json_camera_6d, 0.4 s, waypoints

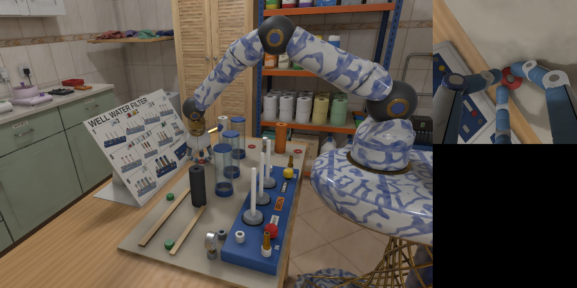R -58 52 1054, 5 66 75, 0 75 -66, 20, tips 0 -12 144, 20 6 147, -20 7 147. Base. Camera 1308, -4 -91 -41
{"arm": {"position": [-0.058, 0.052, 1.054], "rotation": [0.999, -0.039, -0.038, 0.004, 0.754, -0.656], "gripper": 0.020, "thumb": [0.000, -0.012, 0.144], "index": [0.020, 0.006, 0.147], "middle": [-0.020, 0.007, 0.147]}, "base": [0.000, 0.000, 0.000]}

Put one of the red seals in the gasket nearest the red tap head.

{"arm": {"position": [-0.059, 0.030, 1.042], "rotation": [0.998, -0.039, -0.038, 0.004, 0.755, -0.656], "gripper": 0.005, "thumb": [0.000, -0.013, 0.144], "index": [0.007, 0.004, 0.142], "middle": [-0.009, 0.005, 0.143]}, "base": [0.000, 0.000, 0.000]}
